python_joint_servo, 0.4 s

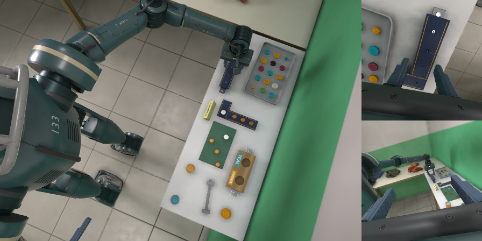R joints 21 24 14 133 -72 85 -22, 337 -130 1173, 13 99 -8, 99 -13 -3, 110. L joints 55 67 -60 64 -99 78 -93, 473 557 855, 6 -1 -100, -100 -5 -6, 50. Torso joints 408. Base. Camera 448 52 1847, -8 21 -97, 92 38 0
right.servo_j([0.358, 0.415, 0.252, 2.317, -1.250, 1.481, -0.391])
right.gripper.move(0.110)
left.servo_j([0.957, 1.170, -1.055, 1.110, -1.736, 1.356, -1.631])
left.gripper.move(0.050)
torso.move(0.408)
base.move(0.000, 0.000, 0.000)

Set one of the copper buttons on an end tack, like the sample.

left.servo_j([0.935, 1.182, -1.006, 1.294, -1.633, 1.379, -1.225])
